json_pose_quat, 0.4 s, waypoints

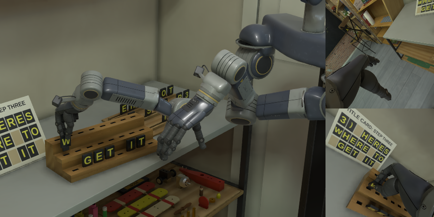R 683 -360 136, 2 -8 -100, 31 -95 8, 3, tips 15 36 124, 23 54 125, 7 54 125, -10 43 56, -22 42 51. L 505 115 261, 0 0 -100, -100 0 0, 96, tips 15 12 123, 21 -106 124, 4 -106 125, -13 -107 122, -28 -104 102. Base. Camera 1078 1220 843, -40 -85 -36, -91 42 2
{"right": {"position": [0.683, -0.360, 0.136], "rotation": [0.041, 0.987, 0.156, 0.006], "gripper": 0.003, "thumb": [0.015, 0.036, 0.124], "index": [0.023, 0.054, 0.125], "middle": [0.007, 0.054, 0.125], "ring": [-0.010, 0.043, 0.056], "little": [-0.022, 0.042, 0.051]}, "left": {"position": [0.505, 0.115, 0.261], "rotation": [0.000, 0.707, -0.707, -0.001], "gripper": 0.096, "thumb": [0.015, 0.012, 0.123], "index": [0.021, -0.106, 0.124], "middle": [0.004, -0.106, 0.125], "ring": [-0.013, -0.107, 0.122], "little": [-0.028, -0.104, 0.102]}, "base": [0.000, 0.000, 0.000]}

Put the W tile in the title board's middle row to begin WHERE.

{"right": {"position": [0.682, -0.360, 0.128], "rotation": [0.040, 0.987, 0.157, 0.007], "gripper": 0.000, "thumb": [0.018, 0.052, 0.119], "index": [0.022, 0.045, 0.122], "middle": [0.005, 0.047, 0.121], "little": [-0.021, 0.041, 0.051]}, "left": {"position": [0.505, 0.114, 0.261]}}
